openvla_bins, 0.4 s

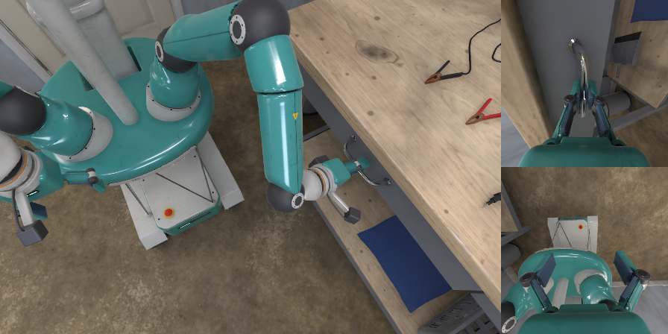R -331 62 503, 1 40 92, -88 43 -18, 96. L 256 -3 633, 82 -24 53, -34 54 77, 10. Camera 626, -1 -40 -92

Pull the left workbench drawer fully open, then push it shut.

128 128 128 128 128 128 255 144 120 131 130 130 128 2
